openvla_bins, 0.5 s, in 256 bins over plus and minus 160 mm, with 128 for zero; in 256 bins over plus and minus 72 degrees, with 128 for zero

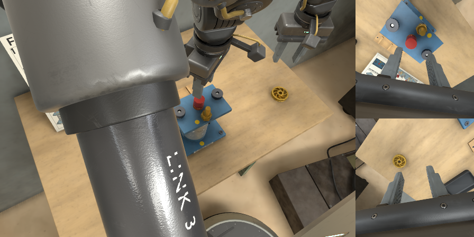R 285 -161 678, -3 49 87, -100 -3 -2, 42. L 58 -77 587, -3 49 87, -51 74 -44, 44. Camera 739, 3 -49 -87

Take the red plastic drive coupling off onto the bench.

128 128 128 128 128 128 97 126 145 171 128 128 127 102
